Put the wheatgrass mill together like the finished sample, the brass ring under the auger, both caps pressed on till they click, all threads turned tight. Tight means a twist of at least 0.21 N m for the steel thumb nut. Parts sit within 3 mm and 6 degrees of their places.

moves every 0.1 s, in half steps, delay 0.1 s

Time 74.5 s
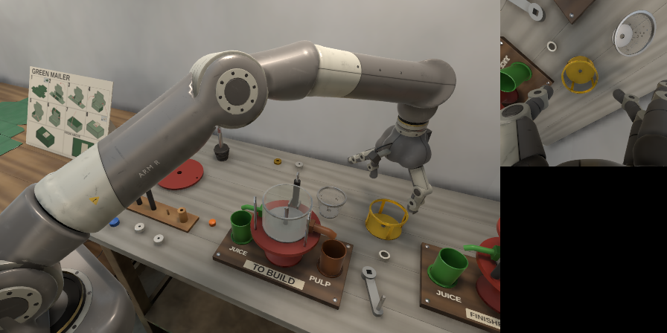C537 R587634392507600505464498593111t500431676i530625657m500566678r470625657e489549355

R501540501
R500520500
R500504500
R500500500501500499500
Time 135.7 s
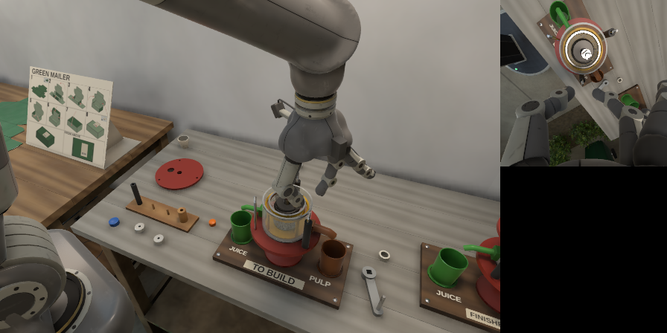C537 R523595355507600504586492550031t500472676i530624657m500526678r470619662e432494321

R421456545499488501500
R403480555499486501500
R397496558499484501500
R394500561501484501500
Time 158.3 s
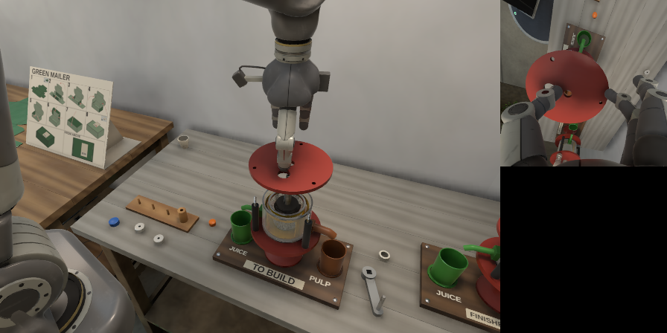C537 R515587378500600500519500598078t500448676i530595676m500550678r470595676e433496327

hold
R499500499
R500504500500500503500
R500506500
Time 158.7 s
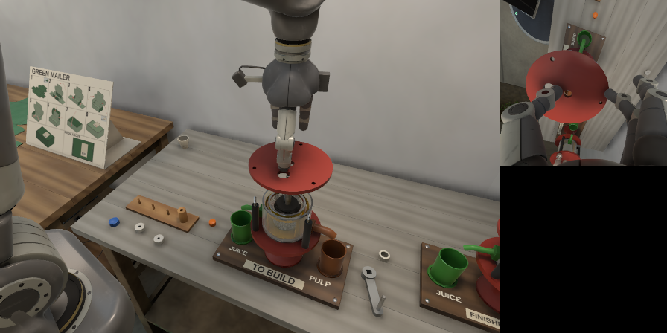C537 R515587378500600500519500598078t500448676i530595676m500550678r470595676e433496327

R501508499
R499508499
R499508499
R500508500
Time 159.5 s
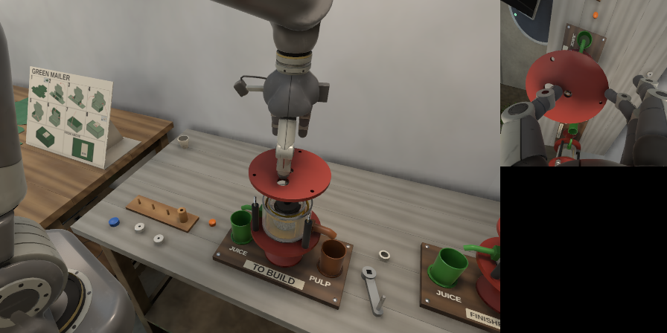C537 R515592378499600500519500598078t500448676i530595676m500550678r470595676e435496328

R499508499
R499508499
R500508500
R500508500
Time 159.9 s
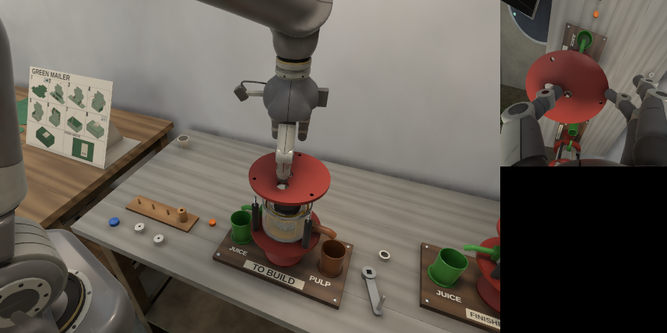C537 R515594378499600500519500598078t500448676i530595676m500550678r470595676e435496328

R500508500
R500508500
R500506500
R499506499
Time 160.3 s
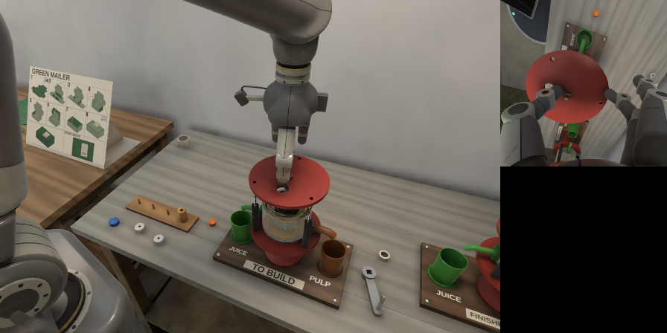C537 R515597378499600500519500598078t500448676i530595676m500550678r470595676e436497329

R499506499
R500506500
R500508500
R500508500
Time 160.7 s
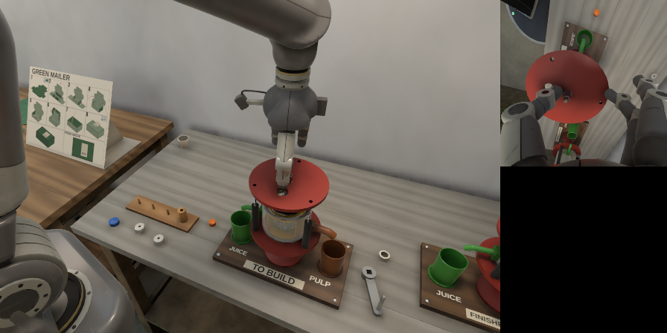C537 R515598378498600500519500598078t500448676i530595676m500550678r470595676e436497329

R499508499
R500508500
R500508500
R500508500
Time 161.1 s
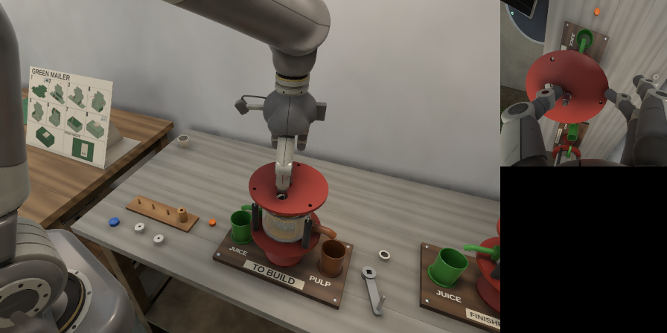C537 R515601378498600500519500598078t500448676i530595676m500550678r470595676e437497330

R499508499
R499508499
R500508500
R500508500
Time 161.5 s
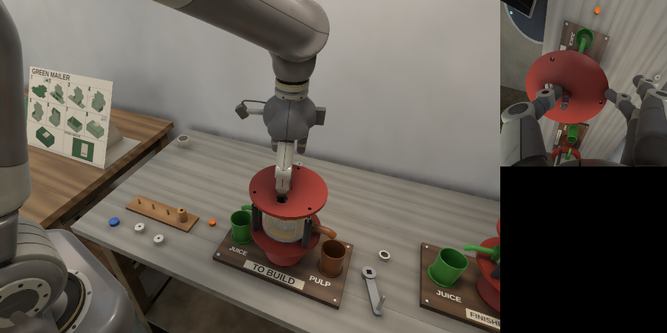C537 R515603378498600500519500598078t500448676i530595676m500550678r470595676e437497330

R500508500
R500508500
R500508500
R500508500
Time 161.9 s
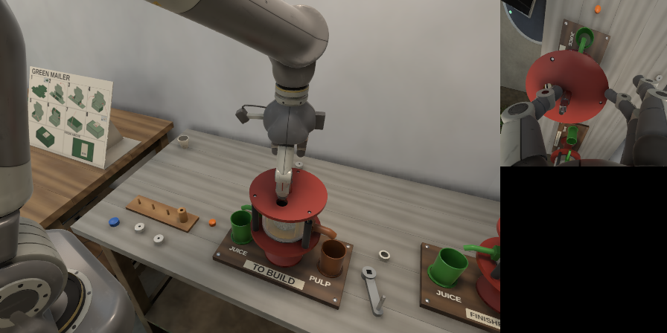C537 R515606378498600500519500598078t500448676i530595676m500550678r470595676e438498331

R500508500
R499508499
R499508499
R500508500
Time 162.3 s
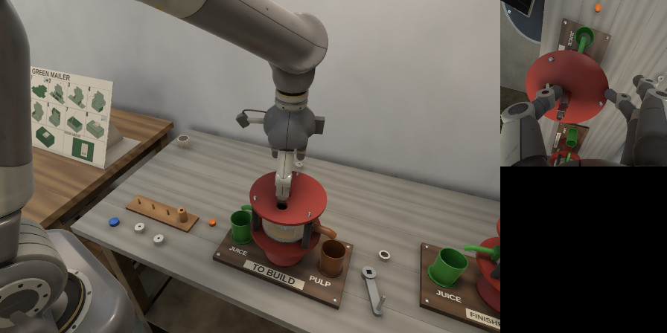C537 R515608378498600500519500598078t500448676i530595676m500550678r470595676e439498331

R500510500500498500500t500523497
Rt500516498i500508497m500474496r500507497
Rt500501500i500517491m500495500r500520489
Rt500490499i500522487m500510500r500521487
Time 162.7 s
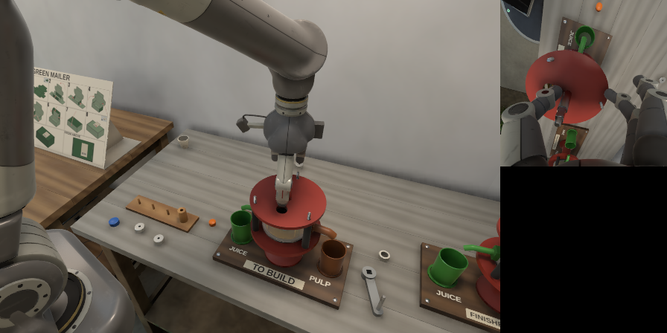C537 R515610378498600500518500598078t500448677i530597675m500550678r470597675e439498332

Rt500488499m500513500r500521485
Rt500488499i500513490
Rt500495499m500506499
Rt500499500i500506495m500501500
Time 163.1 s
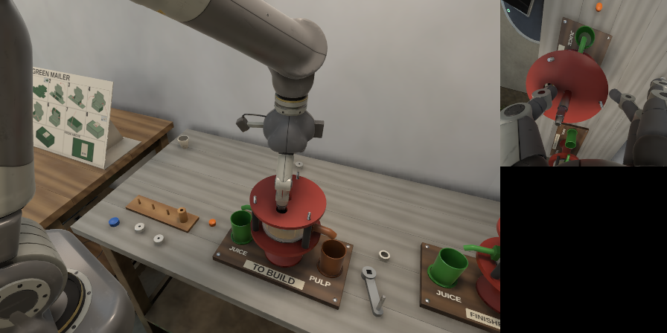C537 R515610378498600500518500598100t500437676i530619662m500560678r470622659e439498332

hold
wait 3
R500492500
R500480500
R500452500
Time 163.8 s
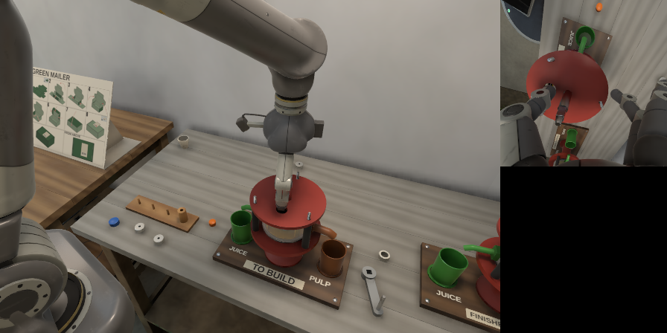C537 R515609378498600500518500598102t500436676i530623658m500562678r470624657e439498331

R500428500
R500420500
R503428500t500505500m500497500
R517454497t500513500m500489500
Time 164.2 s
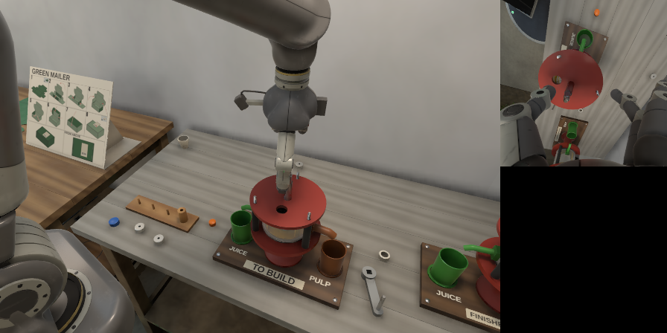C537 R515596378499600500518500598102t500436676i530623658m500562678r470624657e435496328

R535480493t500512500m500489500
R565502488501500501500m500489500
R590516486503500500500t500504500m500488500
R607536483t500504500m500488500
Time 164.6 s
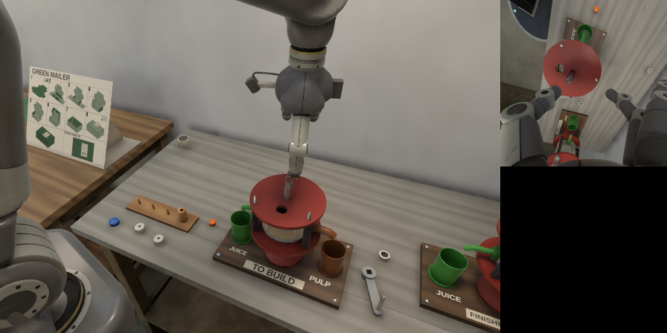C537 R522590376498600501518500598080t500447676i530623658m500551678r470624657e439498330

R613554480503500497500t500511500m500488500
R610568480t500511500m500488500
R607576480503500497500t500512500m500489500
R606580481504500496500t500512500m500494500
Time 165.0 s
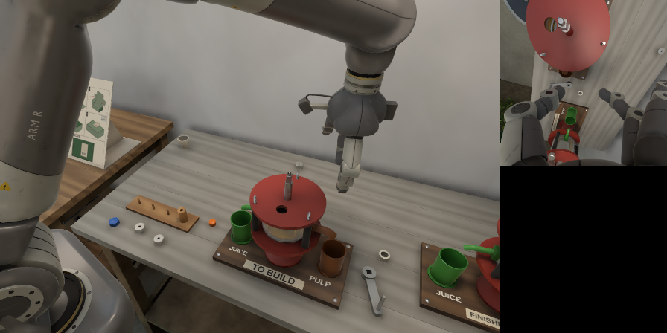C537 R549602372498600502518498598054t500457676i530623658m500534678r470624657e463511339

R605582483t500503499i500501499m500496499e583568518
R600584481t500510498i500499501m500484496r500498502e583576515
R593588486503500497500t500502500i500501499m500498500r500500499e578580507
R572592487504500496500t500509498i500499500m500490497r500498501e562570503
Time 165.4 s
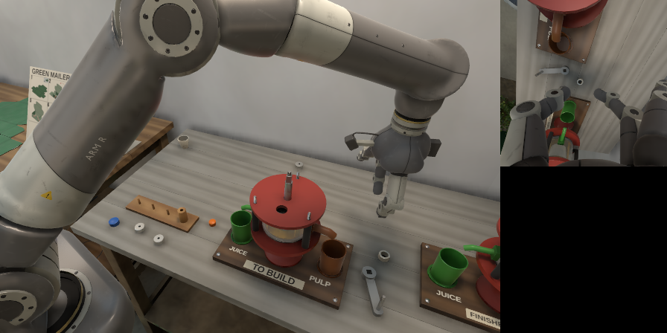C537 R569618368499600503518497598039t500464675i530623659m500526677r470624658e477523342

R547592490t500502501i500502498m500507502r500502498e544558501
R523590497i500504496r500503497
R507588501i500503497r500503497
R500576503i500505496r500505496
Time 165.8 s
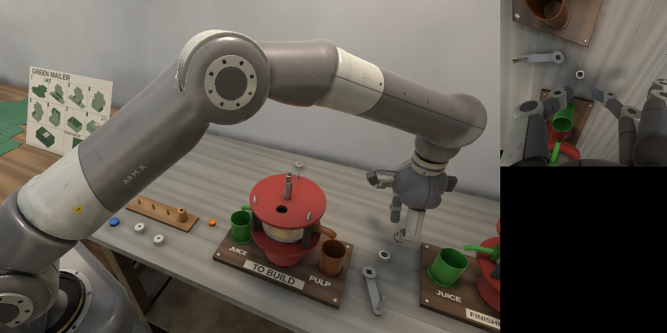C537 R581638366500600505518495598033t500469676i530621661m500526678r470620661e489538342

R499556501r500503497
R499532501
R499516499r500505496
Rr500505496
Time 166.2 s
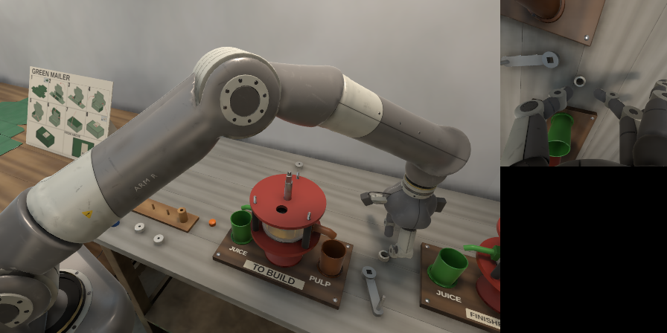C537 R581651366500600505518495598036t500469676i530623659m500529678r470619662e492542343

hold
Rr500503497
R499500501
hold
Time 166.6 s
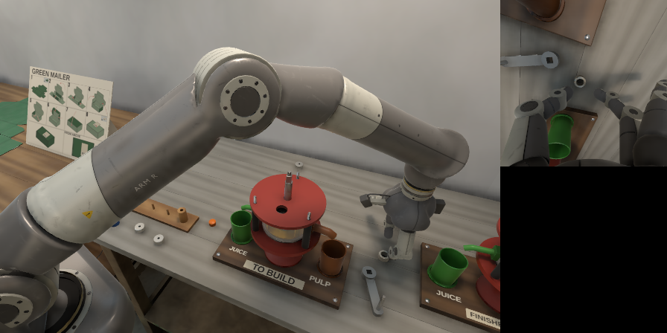C537 R581652366501600505518495598036t500469676i530623658m500529678r470624658e492542343

Rr500501499
R499502499
R496508496
R493512496
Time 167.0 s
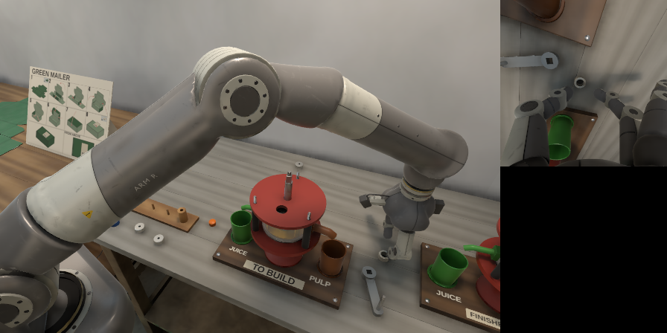C537 R580652366501600505518495598036t500469676i530623658m500529678r470624657e492542343

R491514494
R493512496
R497510497
R500516500
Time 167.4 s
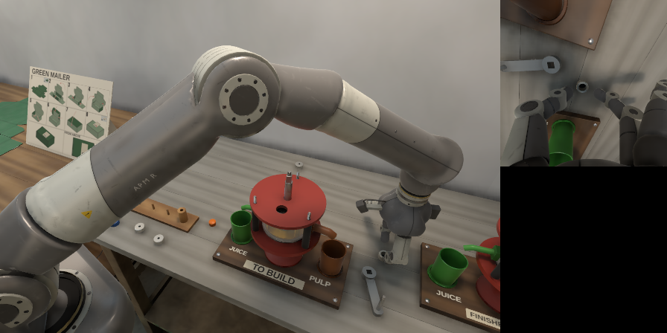C537 R579655365501600505518495598036t500469676i530623658m500529678r470624657e492542343

R500526500
R500526500
R500516500
R500508500
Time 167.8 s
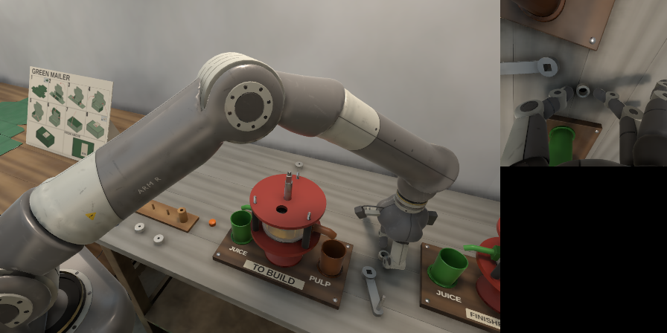C537 R579660365501600505518495598036t500469676i530623658m500529678r470624657e493544343

hold
hold
Rt500505500i500501499m500495500
Rm500494500
Rt500505500m500494500
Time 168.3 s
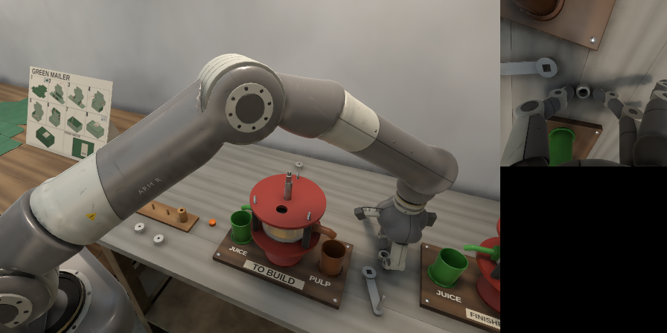C537 R579660365501600505518495598030t500472676i530623659m500525678r470624657e493545343

Rt500505500i500502498m500494500
Rt500505500m500494500
Rt500505500m500494500
Rt500501500m500497499
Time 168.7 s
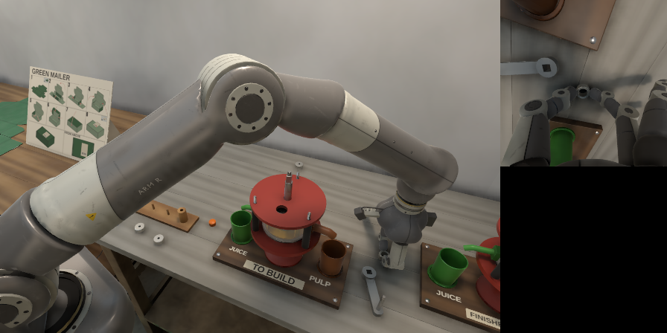C537 R579660365501600505518495598021t500476676i530622659m500520679r470624657e493545343

Rt500504498i500501499m500493497r500497503
Rt500506498i500496503m500490496r500493506
Ri500492506
Rt500507498i500492506r500492506
Ri500495504r500492506
